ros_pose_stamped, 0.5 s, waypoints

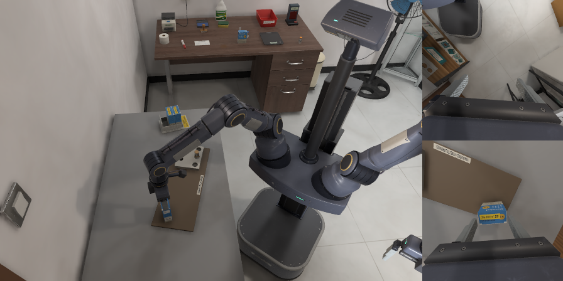R 570 -370 953, 0 0 -100, 60 80 0, 71. L 376 422 1088, 0 0 -100, 0 100 0, 110. Base. Camera 936 130 1930, -55 -40 -73, -59 81 0
right_pose: {position: {x: 0.5702, y: -0.3701, z: 0.9532}, orientation: {x: 0.317, y: 0.948, z: 0.000, w: 0.001}}
right_gripper: {position: 0.0709}
left_pose: {position: {x: 0.3761, y: 0.4219, z: 1.0884}, orientation: {x: 0.000, y: -1.000, z: 0.000, w: 0.001}}
left_gripper: {position: 0.1100}
base: {forward: 0.0000, left: 0.0000, turn_left: 0.000}

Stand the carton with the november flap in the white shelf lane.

right_pose: {position: {x: 0.5702, y: -0.3704, z: 0.9378}, orientation: {x: 0.317, y: 0.948, z: 0.001, w: 0.001}}
right_gripper: {position: 0.0854}
left_pose: {position: {x: 0.3763, y: 0.4219, z: 1.0883}, orientation: {x: 0.000, y: -1.000, z: 0.000, w: 0.000}}
base: {forward: 0.0000, left: 0.0001, turn_left: 0.000}
